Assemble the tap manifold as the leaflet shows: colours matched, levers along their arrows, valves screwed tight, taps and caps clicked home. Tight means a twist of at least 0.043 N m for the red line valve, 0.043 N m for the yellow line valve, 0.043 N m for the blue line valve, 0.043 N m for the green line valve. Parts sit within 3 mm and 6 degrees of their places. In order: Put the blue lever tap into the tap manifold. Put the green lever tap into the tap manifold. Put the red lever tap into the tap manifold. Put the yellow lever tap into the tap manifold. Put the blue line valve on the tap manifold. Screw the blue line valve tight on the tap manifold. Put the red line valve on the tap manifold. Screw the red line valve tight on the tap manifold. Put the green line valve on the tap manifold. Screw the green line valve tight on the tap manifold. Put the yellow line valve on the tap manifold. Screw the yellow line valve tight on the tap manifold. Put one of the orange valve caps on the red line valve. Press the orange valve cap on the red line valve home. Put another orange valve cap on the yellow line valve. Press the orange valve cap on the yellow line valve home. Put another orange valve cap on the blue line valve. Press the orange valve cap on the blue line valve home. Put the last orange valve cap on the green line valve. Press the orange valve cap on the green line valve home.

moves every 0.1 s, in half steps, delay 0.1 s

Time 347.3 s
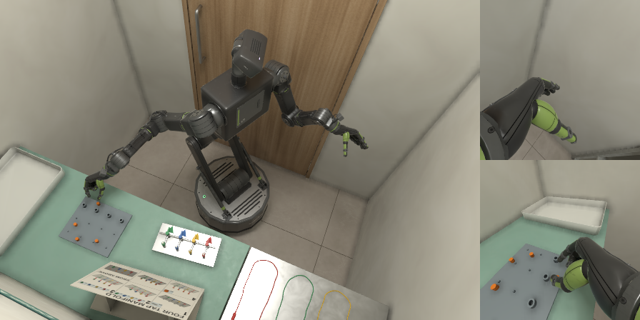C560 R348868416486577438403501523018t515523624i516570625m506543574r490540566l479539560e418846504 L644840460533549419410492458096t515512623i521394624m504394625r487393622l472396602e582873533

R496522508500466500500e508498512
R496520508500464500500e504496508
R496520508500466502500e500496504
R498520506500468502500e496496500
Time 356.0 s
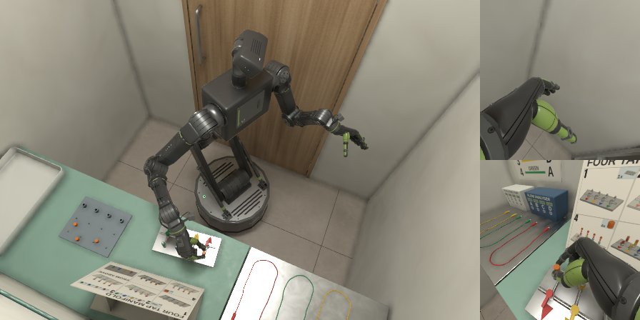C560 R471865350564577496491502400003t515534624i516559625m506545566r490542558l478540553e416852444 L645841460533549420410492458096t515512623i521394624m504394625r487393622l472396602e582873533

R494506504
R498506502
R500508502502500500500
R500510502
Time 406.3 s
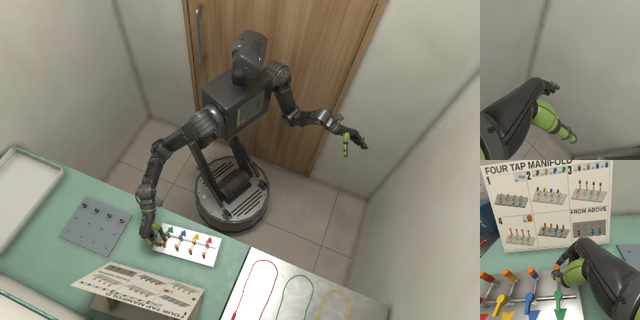C560 R427868363554575462442501418005t517532625i516559626m507544566r490542558l478541553e419860472 L645841460533549419410492458096t515512623i521394624m504394625r487393622l472396602e582873533

Rt499490499i499510499m500500502r500500502l500500501
Rr500499505l500500503
Rt499495500m500500502l501498505
Rm500500502r500499504
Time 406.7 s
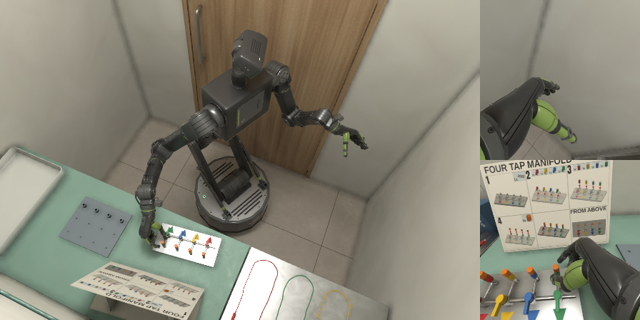C560 R427869363554575462442501419018t516523624i515568625m507544568r490541562l478541555e419860473 L645841460533549419410492458096t515512623i521394624m504394625r487393622l472396602e582873533

R504490500502500502500r500499503l501499503
R504478500506500508500t500501500m499500502r500500502l500500502
R508472504510500514500m499500502
R516474512509500516500m500500502r500500501
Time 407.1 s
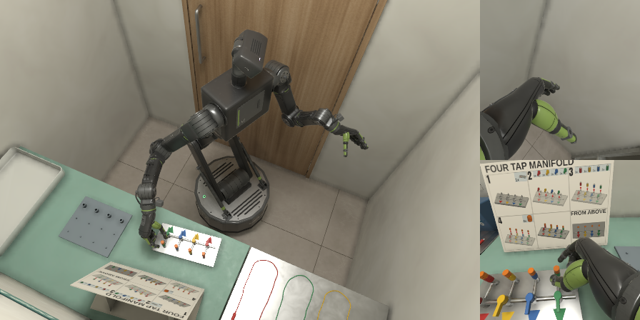C560 R427866363551578465442501419019t516523625i515570625m506544570r490540565l479539559e418859471 L645841460533549419410492458096t515512623i521394624m504394625r487393622l472396602e582873533

R521482521510500514500m500500502
R523488523510500514500m500500502
R517498517508500512500m500500502
R508508508m500500502
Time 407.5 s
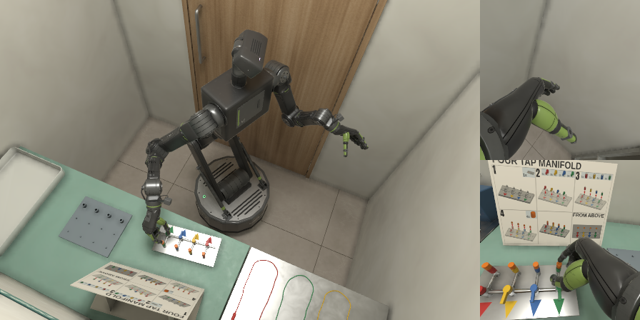C560 R431863367542586470442500419018t516523625i515570625m506544572r490540566l479539559e415856470 L645841460533549420410492458096t515512623i521394624m504394625r487393622l472396602e582873533

R502514504502498502500m500500502
R500520502i500500501
R502526502
R502530502
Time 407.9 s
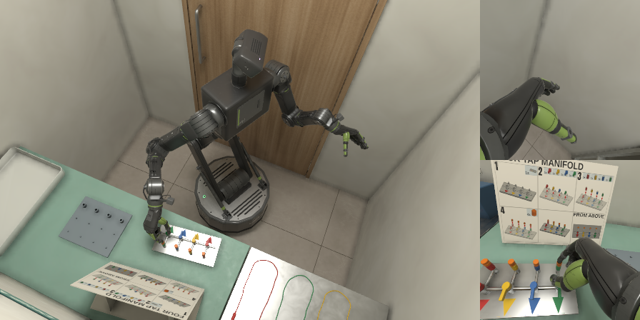C560 R431864367540587470443498418017t516523625i516568625m506543574r490540566l479539559e415856470 L645841461533549419410491458096t515512623i521394624m504394625r487393622l472396602e582873533

R502530500i498502501
R502532500
Ri497503501
hold
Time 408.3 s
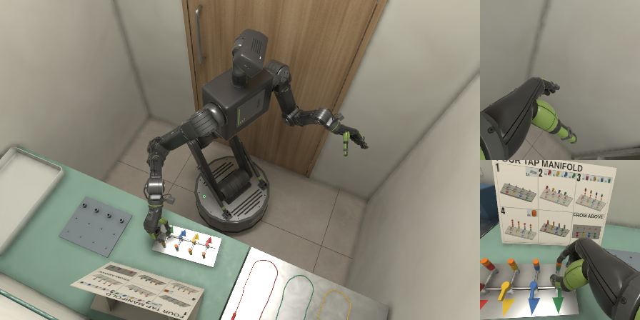C560 R431865368539586468443496418017t516524625i516568625m506543574r490540566l479539559e416857471 L645841461533549419410491458096t515512623i521394624m504394625r487393622l472396602e582873533

Ri497504501
hold
Ri497504501
hold
hold
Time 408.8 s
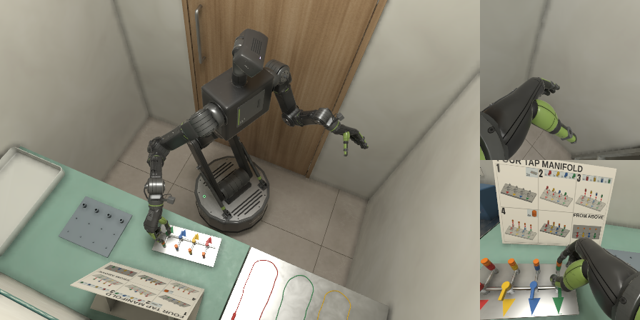C560 R431865368539586468443496418018t516524625i516569625m506543574r490540566l479539559e416857472 L645841461533549419410491458096t515512623i521394624m504394625r487393622l472396602e582873533

R500532498i496504501
R498534498
R498534498
R498534498
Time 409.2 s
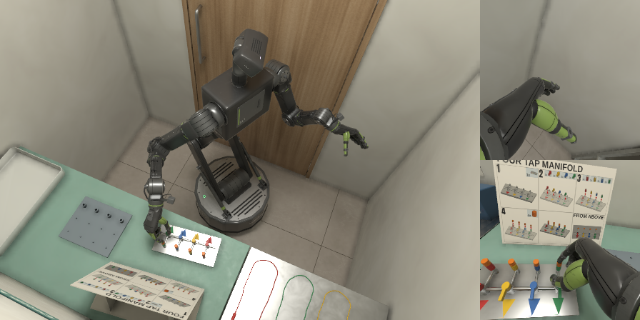C560 R431865367539586468443496418017t516524625i515569625m506543574r490540566l479539559e416857471 L645841461533549419410491458096t515512623i521394624m504394625r487393622l472396602e582873533

hold
Ri496506502
hold
Ri496508502
R500534500
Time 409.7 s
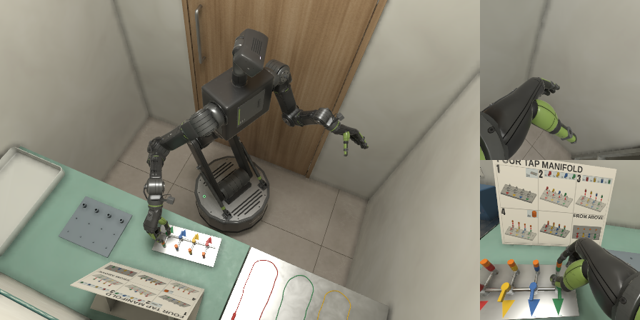C560 R431865367539586468443496418017t516524625i515567626m506543574r490540566l479539559e416857471 L645841461533549419410491458096t515512623i521394624m504394625r487393622l472396602e582873533

R500526500i496509501
R500518500
R500508500i497508500
R502498502i497508500
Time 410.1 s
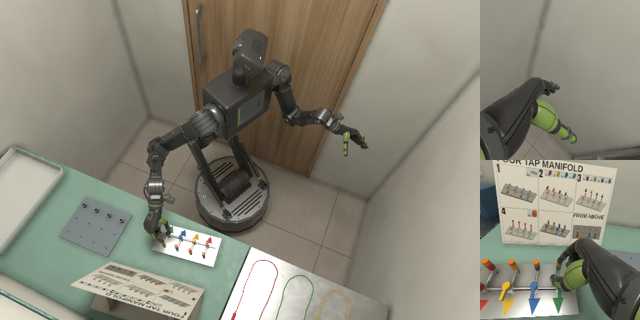C560 R431864367540586469443497418018t516524625i514569626m506543574r490540566l479539559e415857471 L645841461533549419410491458096t515512623i521394624m504394625r487393622l472396602e582873533

R502482502
R502460504
R506436514i501497499e479476483
R511422524i501494499e474472485
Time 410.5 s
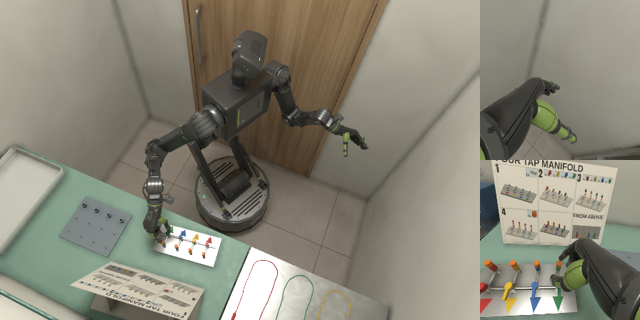C560 R431860368540587472442500418021t516524625i513576626m506544574r490540566l479539559e414855469 L645840460533549420410492458096t515512623i521394624m504394625r487393622l472396602e582873533

R515422530i501494499
R515430532
R513446528
R509460522
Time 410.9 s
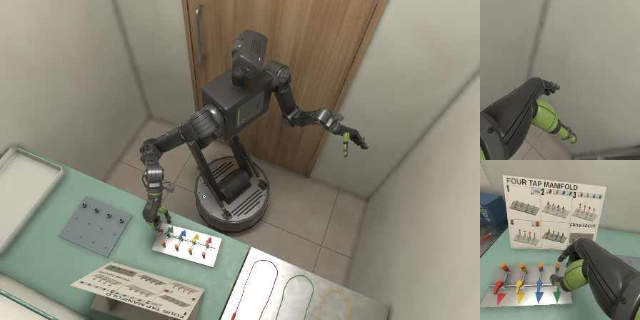C560 R433845373540587471442500418018t516524625i515571625m506543574r490540566l479539559e409850465 L645840460533549419410492458096t515512623i521394624m504394625r487393622l472396602e582873533

R506476514
hold
R502496502
hold
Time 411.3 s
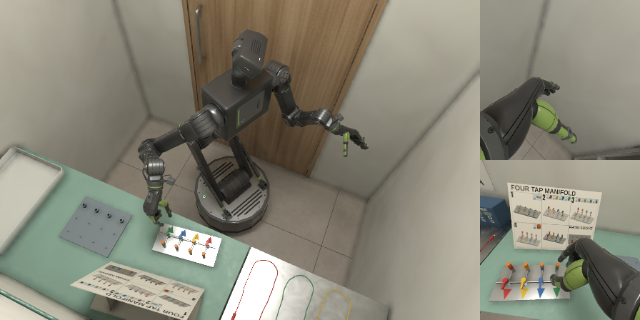C560 R434839377541587472443500418018t516524625i515570625m506543574r490540566l479539559e408848464 L645841460533549419410492458096t515512623i521394624m504394625r487393622l472396602e582873533

hold
hold
hold
hold
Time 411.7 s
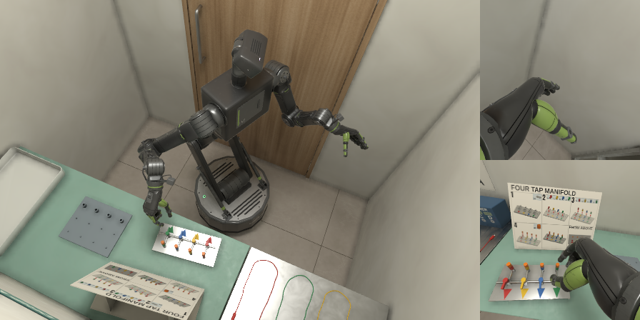C560 R435839377541587472443500418018t516524625i515570625m506543574r490540566l479539559e408848464 L645841460533549420410492458096t515512623i521394624m504394625r487393622l472396602e582873533

hold
hold
hold
hold
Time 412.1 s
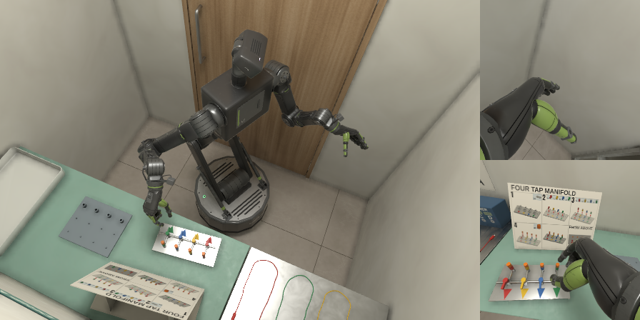C560 R435839377541587472443500418018t516524625i515570625m506543574r490540566l479539559e408848464 L645841460533549419410492458096t515512623i521394624m504394625r487393622l472396602e582873533

done
